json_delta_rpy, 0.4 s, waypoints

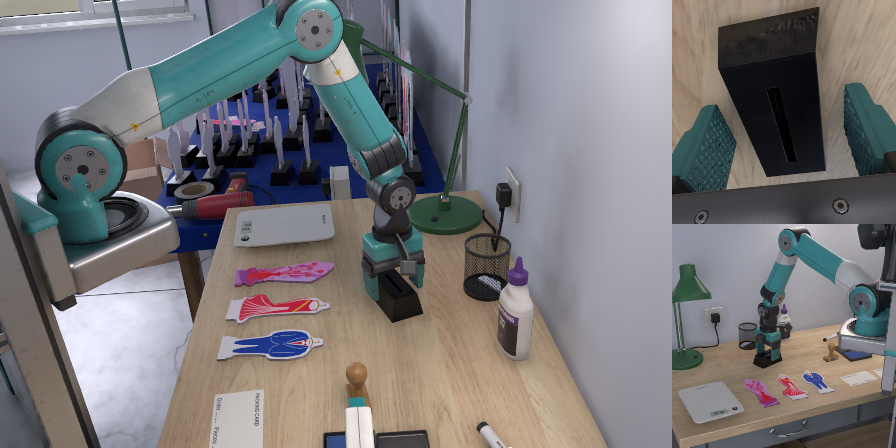R 644 -286 41, 0 0 -100, -91 42 0, 77. Camera -86 -912 686, 61 64 -47, 69 -72 -7

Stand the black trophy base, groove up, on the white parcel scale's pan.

{"arm": {"position": {"x": 0.5, "y": -0.3, "z": -6.9}, "rotation": {"roll": -0.1, "pitch": -0.1, "yaw": 0.0}, "grip": 0.78}}
